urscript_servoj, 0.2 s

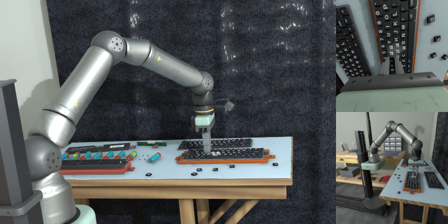R joints 19 47 -21 78 18 58 47, 566 -326 32, 0 0 -100, -100 0 0, 14. Torso joints 453. Camera -1032 -644 548, 94 26 -23, 24 -96 -10
servoj([0.3358, 0.8226, -0.3587, 1.3623, 0.3089, 1.0110, 0.8143])
rq_move(222)
set_torso([0.453])

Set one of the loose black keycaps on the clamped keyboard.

servoj([0.3363, 0.8226, -0.3584, 1.3636, 0.3093, 1.0091, 0.8134])
rq_move(188)
